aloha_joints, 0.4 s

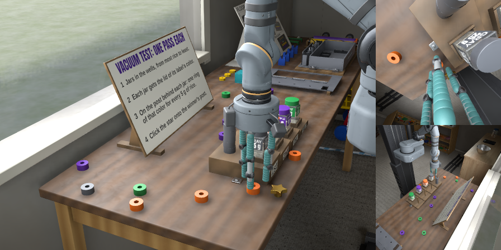R joints -78 93 46 131 3 3 -24, 360 80 40, 0 0 -100, 8 -100 0, 43. Torso joints 776. Base. Camera 71 939 590, 43 -80 -42, -89 -46 -4
[-1.360, 1.629, 0.807, 2.292, 0.049, 0.049, -0.419, 0.34, 0.776, 0.000, 0.000, 0.000]

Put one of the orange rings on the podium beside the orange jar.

[-1.430, 1.694, 0.896, 2.219, 0.092, 0.030, -0.447, 0.34, 0.776, 0.000, 0.000, 0.000]
